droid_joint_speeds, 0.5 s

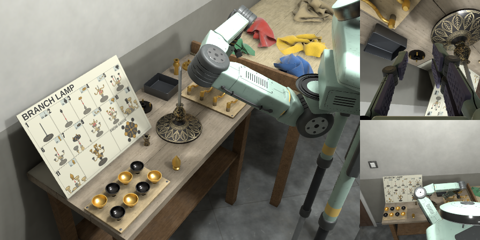R joints -18 116 79 121 89 104 56, 605 -244 158, 50 19 -85, -37 93 -1, 38. Torso joints 610. Base. Camera 405 1016 981, 17 -75 -64, -97 -24 2

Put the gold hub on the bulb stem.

[0.84, -0.11, 0.32, -1.03, -0.01, 0.01, 0.11, 0.82, 0.000, 0.000, 0.000, 0.000]
